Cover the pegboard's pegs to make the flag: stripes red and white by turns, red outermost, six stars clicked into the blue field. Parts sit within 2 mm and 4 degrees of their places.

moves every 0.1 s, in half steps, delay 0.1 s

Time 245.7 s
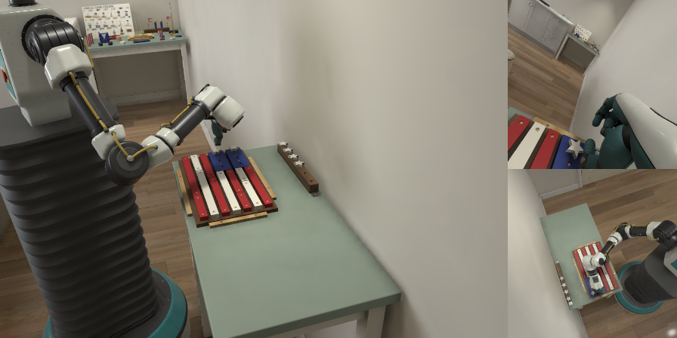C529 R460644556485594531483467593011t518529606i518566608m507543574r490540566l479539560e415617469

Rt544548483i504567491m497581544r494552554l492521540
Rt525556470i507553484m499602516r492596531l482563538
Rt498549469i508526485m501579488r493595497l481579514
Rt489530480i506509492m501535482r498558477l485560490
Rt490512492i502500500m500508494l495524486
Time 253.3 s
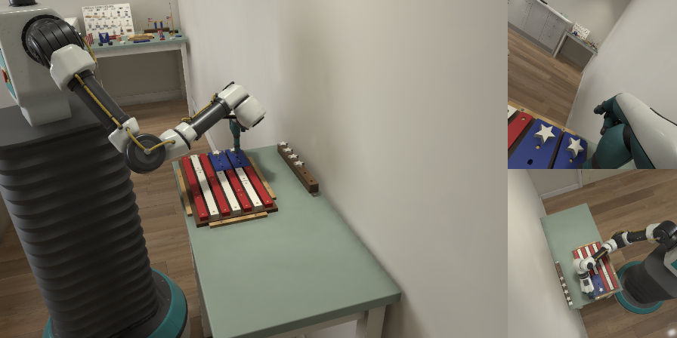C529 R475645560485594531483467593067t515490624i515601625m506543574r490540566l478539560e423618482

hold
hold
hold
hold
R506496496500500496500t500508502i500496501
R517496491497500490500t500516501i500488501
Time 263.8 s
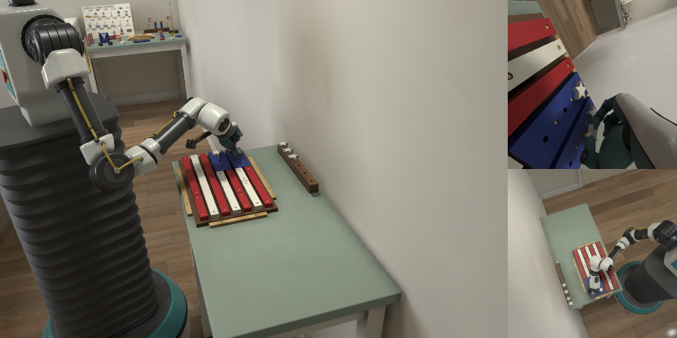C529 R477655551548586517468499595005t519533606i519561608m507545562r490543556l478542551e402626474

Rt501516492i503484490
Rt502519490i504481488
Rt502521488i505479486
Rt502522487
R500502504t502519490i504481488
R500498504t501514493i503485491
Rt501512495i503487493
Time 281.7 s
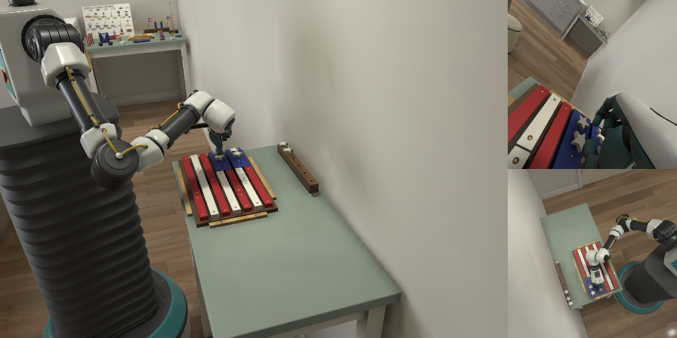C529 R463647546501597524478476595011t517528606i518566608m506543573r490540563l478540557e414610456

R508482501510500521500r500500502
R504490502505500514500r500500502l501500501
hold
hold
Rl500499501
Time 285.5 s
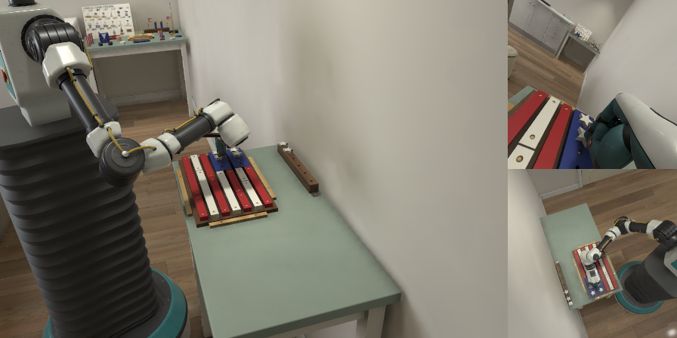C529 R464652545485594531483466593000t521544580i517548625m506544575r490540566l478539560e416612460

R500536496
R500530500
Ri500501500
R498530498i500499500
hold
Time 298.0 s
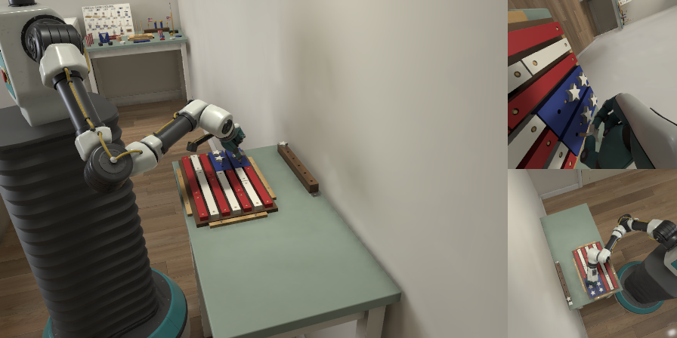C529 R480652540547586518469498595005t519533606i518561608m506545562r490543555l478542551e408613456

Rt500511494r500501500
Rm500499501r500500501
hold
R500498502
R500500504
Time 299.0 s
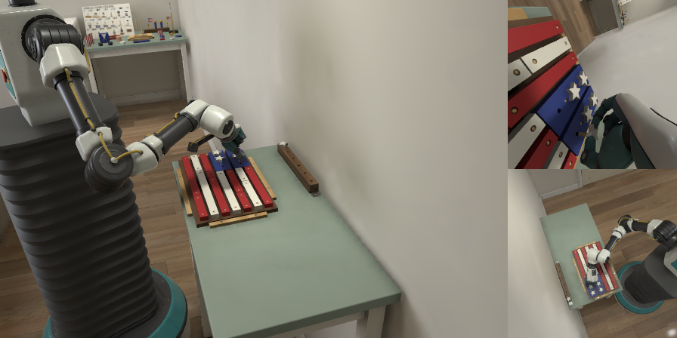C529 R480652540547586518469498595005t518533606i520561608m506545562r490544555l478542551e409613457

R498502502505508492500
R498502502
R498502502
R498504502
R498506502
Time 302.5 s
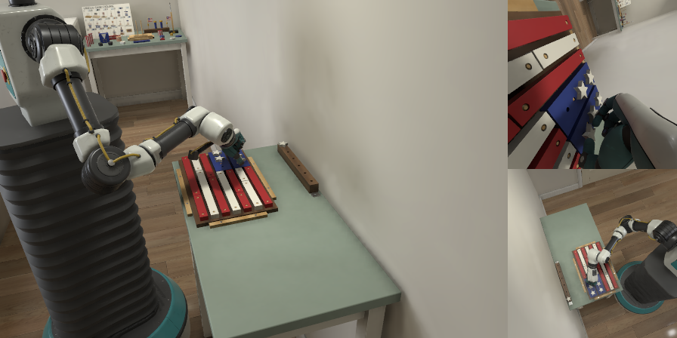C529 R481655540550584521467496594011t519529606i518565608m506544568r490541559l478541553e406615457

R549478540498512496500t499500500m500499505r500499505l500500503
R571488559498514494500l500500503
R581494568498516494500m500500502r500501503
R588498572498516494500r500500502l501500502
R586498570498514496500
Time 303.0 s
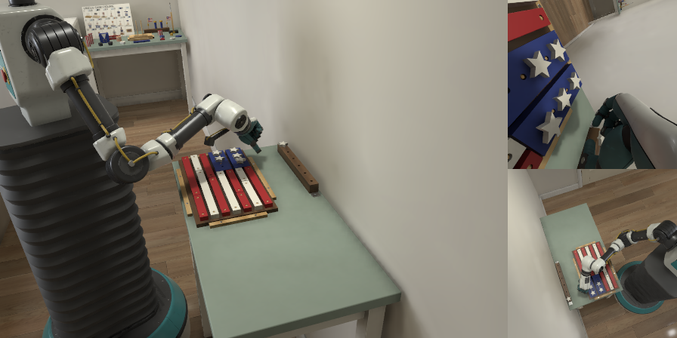C529 R497651553555583514478498598011t518528606i518565608m506543574r490540565l478539558e411624479

R577498562498514494500
R564498551500514494500
R549500538500510496500
R532504526
R515504513
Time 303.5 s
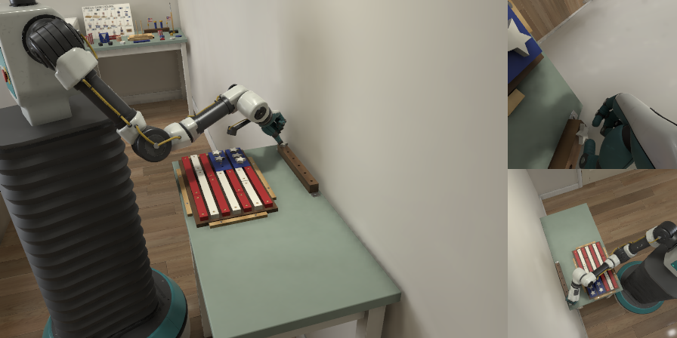C529 R515652567558581507488500599011t518528606i518565608m506544574r490540566l479539559e420622507

hold
hold
hold
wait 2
R498496498
hold
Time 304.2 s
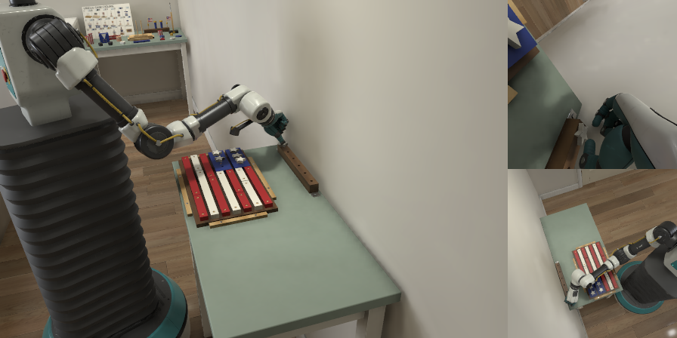C529 R516653568558581507488500599011t518528606i518565608m506544574r490540566l479539559e422621509

hold
hold
R496502500500500498500
R494508502
R494514502500500498500
R498516500
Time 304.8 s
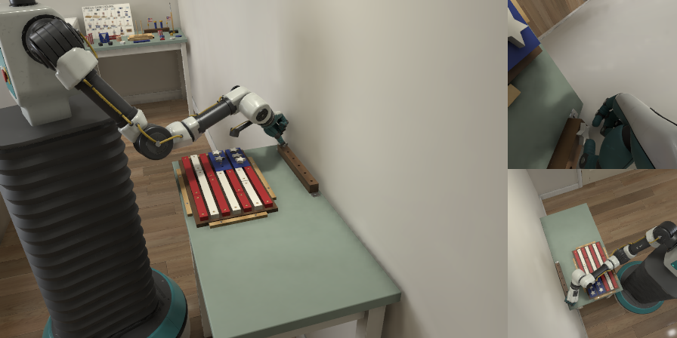C529 R516654568559581507488500599011t518528606i518565608m506544574r490540566l479539559e421621509

R498514500
R498508500
hold
R496498500
Rt500505501i500495500
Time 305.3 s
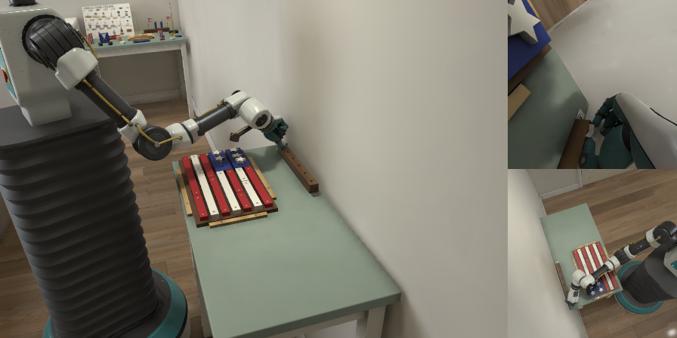C529 R516658568559580507488500599011t518528606i518565608m506544574r490540566l479539559e420622509

hold
Rt500504500i500495500
Rt500502498i501495498
Rt502513492i503486491m500500497r500501498l500500498
Rt502519489i504481487r500500497
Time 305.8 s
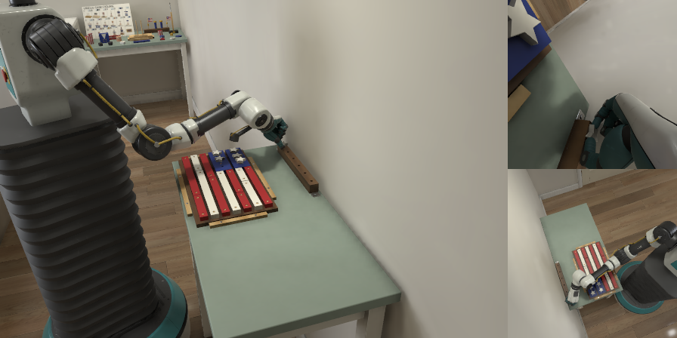C529 R516658568559580507488500599006t517531606i518561608m506543574r490540566l479539559e420622509

Rt502515493i503486492m500500497l501500497
R498496500t501512494i502488494m500500497r500500497
Rm500500497r500500497l501501498
Rt501512494i501487494m500500497l500500498
Rm500500497r500500497l500500498
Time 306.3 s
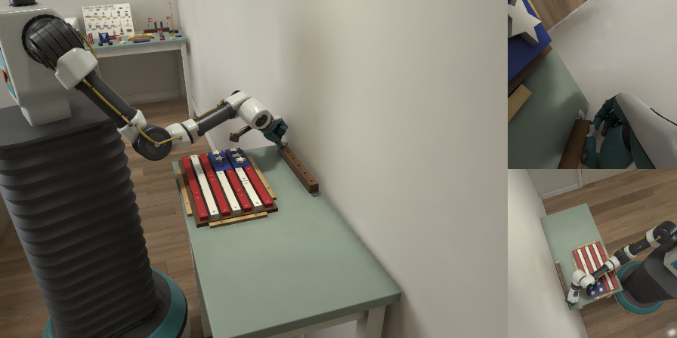C529 R516658568559580507488500599005t518532606i518561607m506544569r491540562l479540556e420622509

R498494500m500500497l500500498
R498486500m500500497r500500497l500500498
R498474500
R498466500i502487493m500501498r499501498l500501498
R498464500
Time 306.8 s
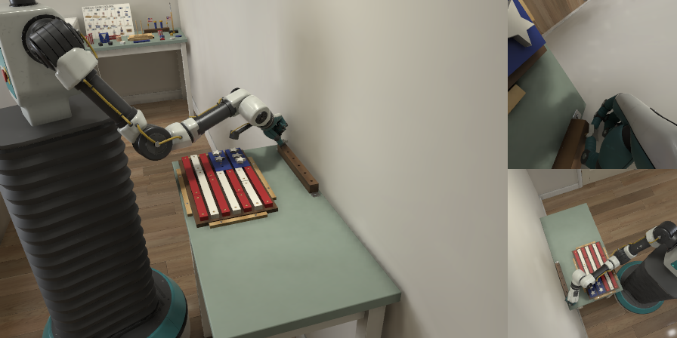C529 R516655568559580507488500599005t518533606i519561608m506544565r491540558l479540553e421622509

R494464498
R486464495m500501499r500501499l500501499
R469472482500496502500
R450480470500492504500
R433488457500492504500t502513493i501486492r500502499
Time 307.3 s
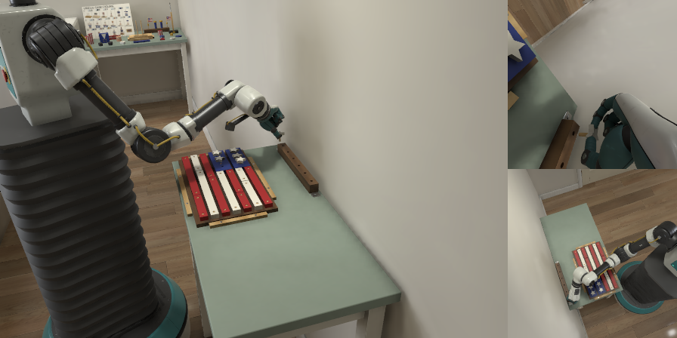C529 R512647565558581508486500599005t518533606i520561608m506545563r490541556l478542551e420622506

R420494450500492506500t503516492i502483490
R416496448500490506500t503519490i503481488
R416498448500490506500t503522487i505479486
R416498448498492506500t502524485i505477484
R416498448498492506500t503526483i506475482
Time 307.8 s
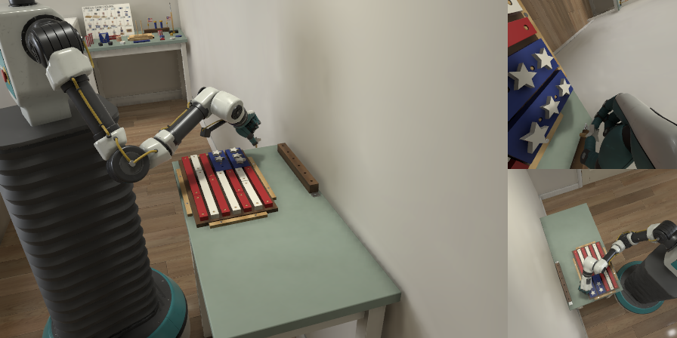C529 R493646553554583512479499598005t519533606i518561608m506545563r490543556l478542551e411624481

R418498450500490506500i506475481
R418500450500490506500
R426504455500490506500
R439512465500492506500
R462524481
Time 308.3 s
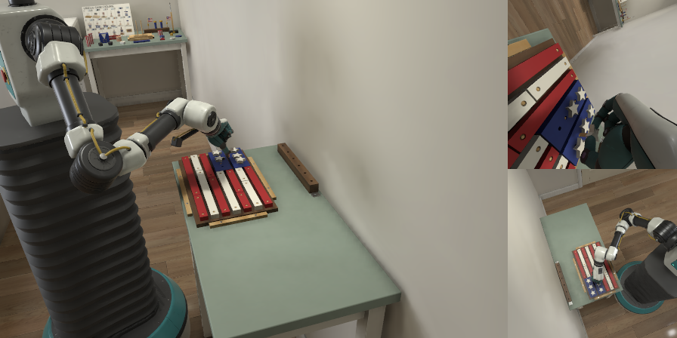C529 R470647538549586517470498595005t519533606i518561608m506545563r490543556l478542551e406608448

R481528493500498502500t502522487i505477484m500500499
R494520500t501518490i504481488m500500498r499501498l500501499
R498506502t500514493i503485491m500501497
Rt500511494i502487492m500500499r500501499
Ri502487492
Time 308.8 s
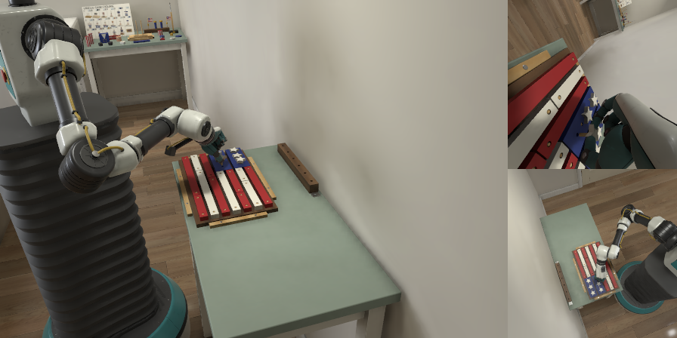C529 R466652536547586518469497595005t518533606i520561608m506546561r490544554l478543550e403604443

hold
Rm500500501r500499501l500499501
R500498504
hold
R502498504
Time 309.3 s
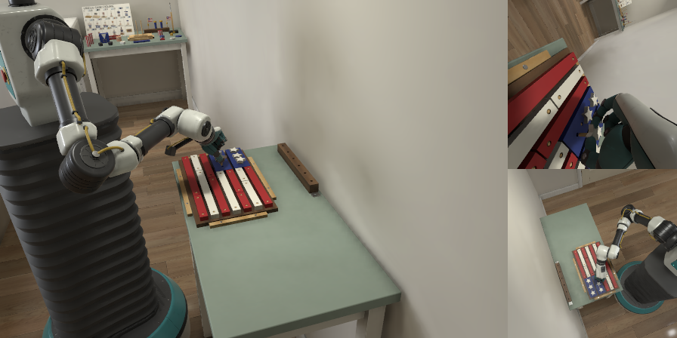C529 R466652536547586518469497595005t518533606i520561608m506546562r490543555l478542550e403604444

hold
hold
hold
R498502502504506496500
R498504504506510494500
R496502504504508496500
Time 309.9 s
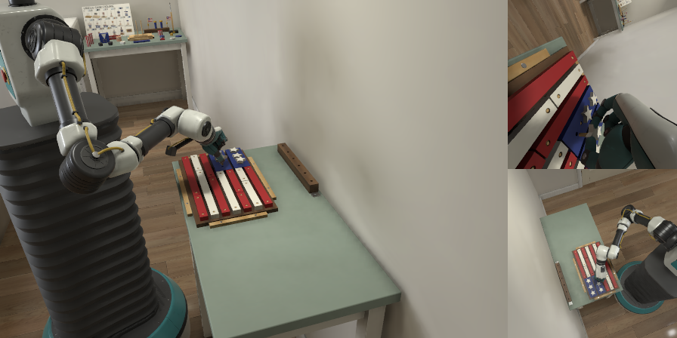C529 R466652536548586518471497596005t518533606i520561608m506546562r490543555l478542551e402605444

R498502502
R500506502t503512494m500499501l501500500
R500508502
hold
hold
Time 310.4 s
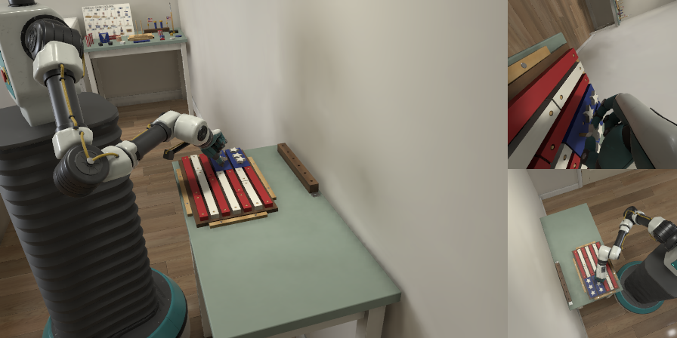C529 R466654536551584518474496596005t518532606i520561608m506545562r490543555l478542551e398608445

hold
R498512502
R498526502
R498520504
R500508504t502515493i502484491
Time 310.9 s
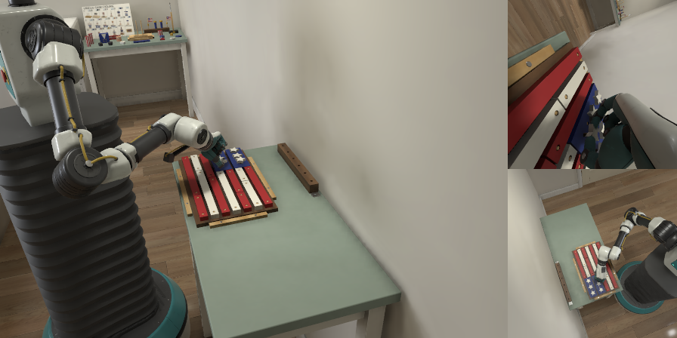C529 R466656536551584518474496596005t519532606i520561608m506545563r490543556l478542551e396610447

Rt502517491i502482488
Rt503520489i504480487
Rt503521489i505479486
R502500504t502518491i504482488
R502496504t502515493i503485491
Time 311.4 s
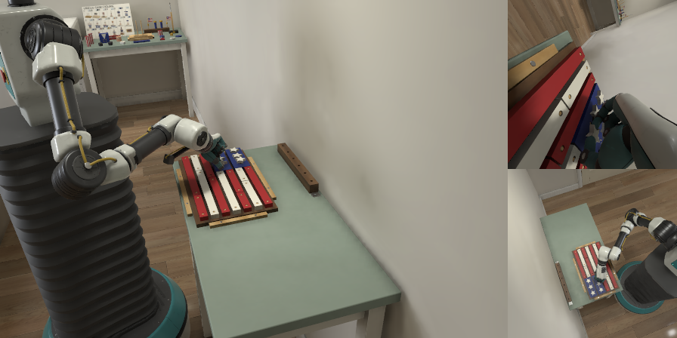C529 R466657536551584517474496596005t519532606i518561608m506545563r490543556l478542551e396611447

Rt501512495i502487493
Rt501509496i502490494
Rt500506498i500492496m500501499
R500498504502500500500
Rt500502500i501495498
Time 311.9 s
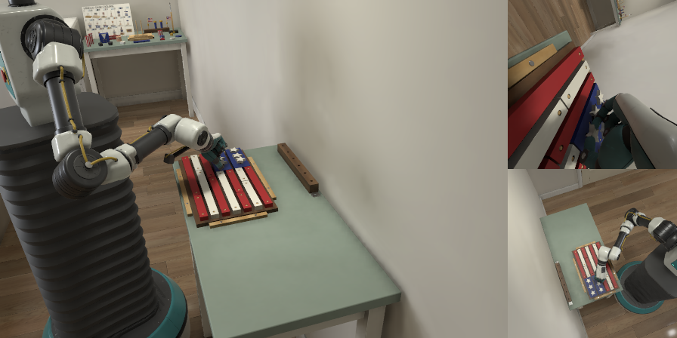C529 R466657536550585517474496596005t519532606i518561608m506545563r490543556l478542551e396611447

Rt500503499
Rt500504499i501494497m500500501
R500498502500492500500t500505498
R500498502500484500500i501493496
Rt500504499i501494497
R500498502500496500500t500502499i501496498
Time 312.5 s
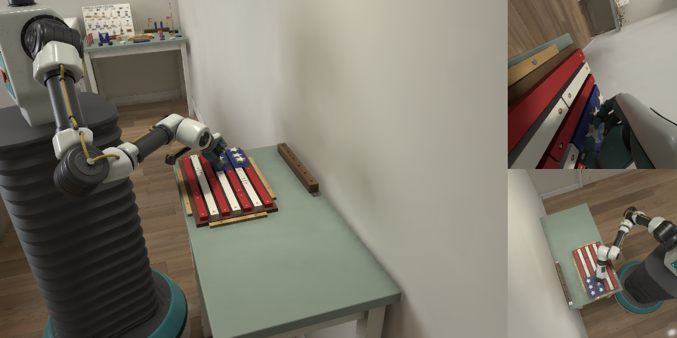C529 R466657536549584521468495595006t519532606i518561608m506546563r490543556l478542551e399608445

Rt500501500i500499500
Rt500499500i500501500
Rt500496501i500503500
Rt500495501i500503499
Rt500497500
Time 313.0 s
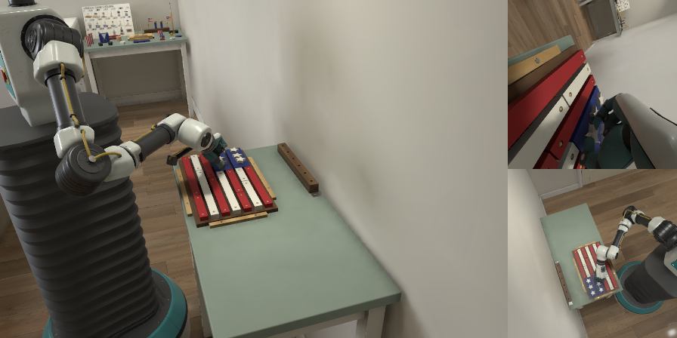C529 R466657536549584522467495594009t519530607i518562608m506546563r490543556l478542551e400607445

R500498504t499500499i499502500m500499503r500499502l500499501
Rm500499505r500498506l501498505
Ri500501500m500500506r500499504l500499504
R498494502t499500500m500500506r500497504l501498504
R498490502500500502500t499500500m500500505r500499505l500499504
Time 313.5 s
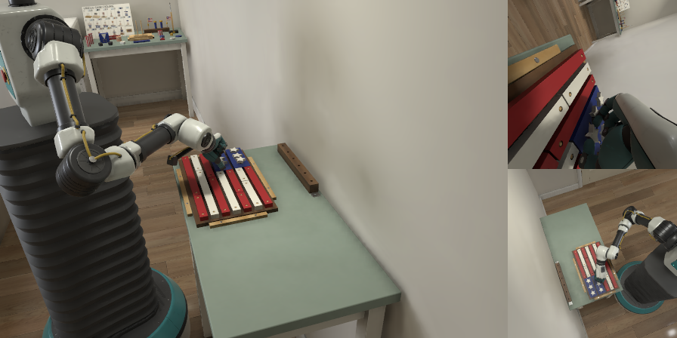C529 R466657536549584522467495594012t518528606i517565608m506545567r490541560l478540554e400607445

R502486502501500514500m500499504l501499504
R504482502502500526500m500499503
R506476502504502532500r500500502l500500502
R504474502505502534500l500500501
R504472502505500534500m500500501r500500501
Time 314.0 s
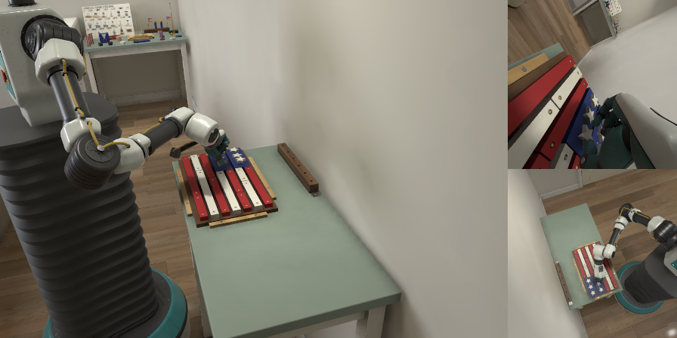C529 R466653536535591523469488594011t517528606i518566608m506544573r490540565l479539559e408600443

R504472502505500534500
R504474502505502534500
R504474502505502534500
R504476500507502534500
R504480500506502532500
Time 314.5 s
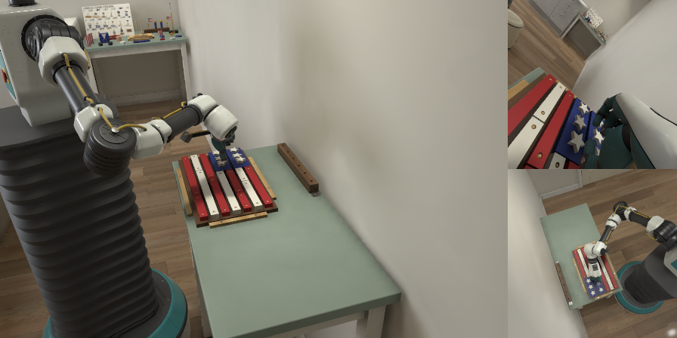C529 R466647536506596527476475594011t517528606i518566608m506544574r490540566l479539560e418593444

R504484500504500528500
R502490500504500522500
R500494500501500512500
hold
hold
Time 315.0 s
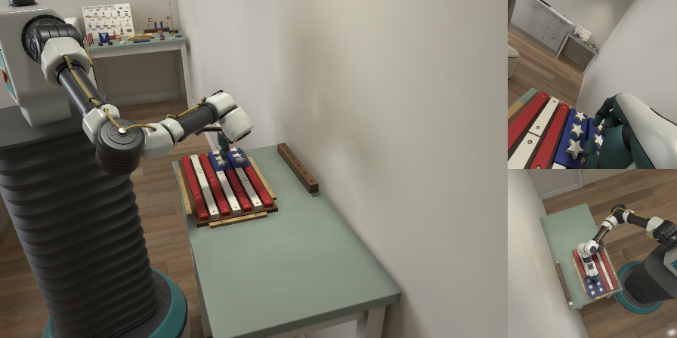C529 R467644535485594531483467593011t517528606i518566608m506544574r490540566l479539560e421595448

hold
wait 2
Rt513506503i499509505m500500505r500500501
Rt535523500i499534510m498511532r499500517l500499504
Rt546541489i503559502m497554551r496527548l497507529
Rt536554475i507560489m498598530r492579547l487542544
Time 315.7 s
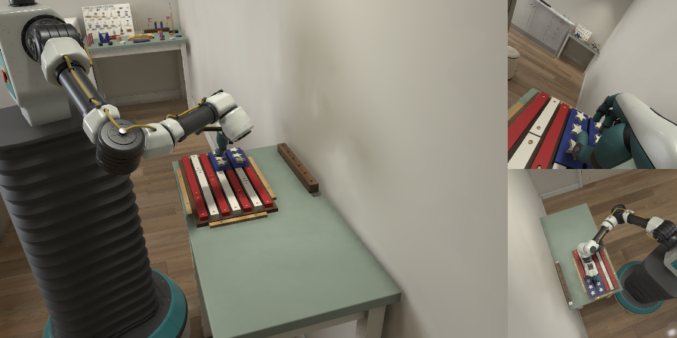C529 R467644535485594530483467593011t531534610i516577614m506543584r490539570l479539560e421595448

Rt509555467i508541483m500598495r493598517l478573528
Rt490540473i507518488r496576488l482572501
Rt488521485i504506495m501512492l492538489
Rt493505498i499494506m500492506r500510492l498514490
Rt498486510i491463524m499455521r501483510l500497502
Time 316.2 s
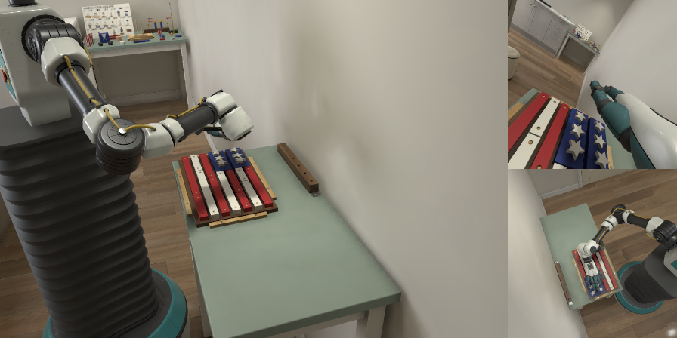C529 R467644535485594530483467593025t558603573i526639601m504648608r483639603l458613593e421595448

Rt491471514i490430526m500413500r504430513l508463511
Rt479458510i495421515m502409464r507404481l517429493
Rt469456497i500443501m503441453r506424454l518433467
Rt474467493m502481467r504467452l507461460
Rt485483496i500492498l504490475
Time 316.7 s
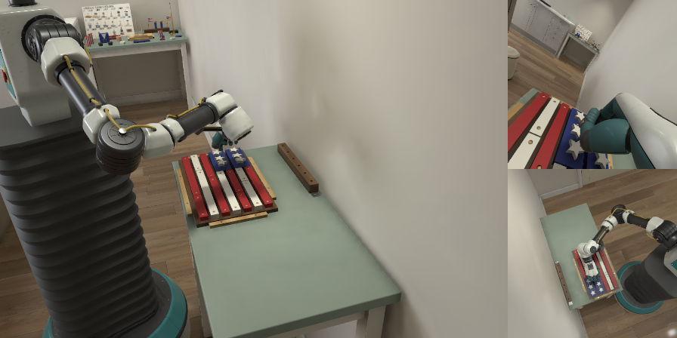C529 R467644535485594530483467593000t532557585i517554626m506545583r490542581l472541578e421595448

Rt495495498i500496499m500499494r500500492l504499493
R500500502t498497499i500496499m500500495r500500497l501500495
R500518500i500498499
R502534496i500498500
R502534498i500501500
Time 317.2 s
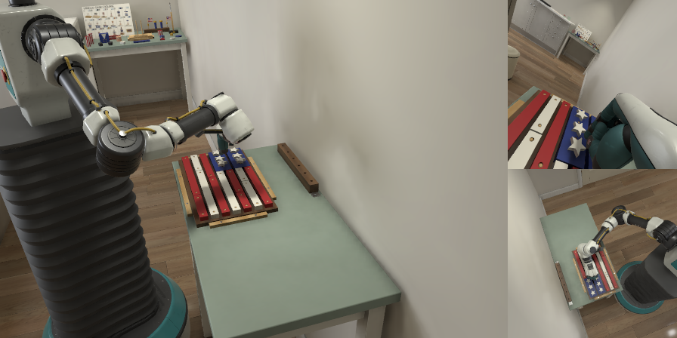C529 R467647535485594530483467593000t522545581i517547624m506543575r490540566l477538560e421597449

R500524500
R498520500
R498518500
R498520500i499503501
R498528498i499503501
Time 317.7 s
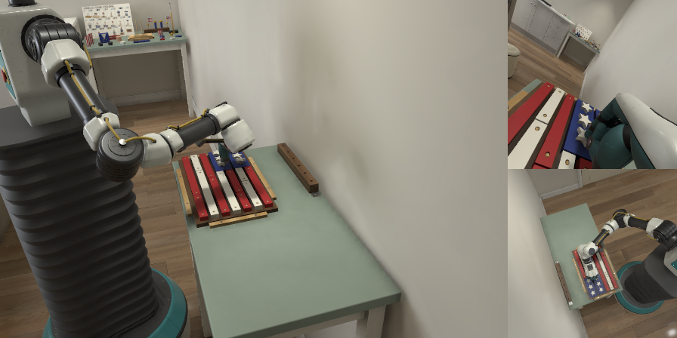C529 R467652535485594531483467593000t522544581i517549625m506543575r490540566l477538560e419602452

R500538496
R500544498i500502501
R498544500
R502500504498500500500i500499500
Ri501495498
